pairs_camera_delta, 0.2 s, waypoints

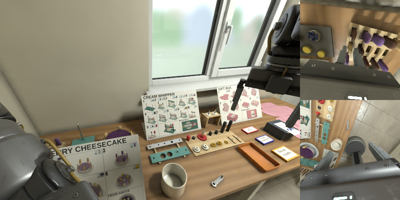R 306 37 332, 0 88 47, 77 30 -57, 110. L -590 306 584, 0 88 47, -12 -47 87, 22. Base. Camera 1358, 0 -88 -47

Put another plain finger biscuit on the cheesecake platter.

R: position x=+0 y=+0 z=+0 | L: position x=+1 y=+1 z=+0 grip=-12 | base forward=+0 left=+0 turn_left=+0.0
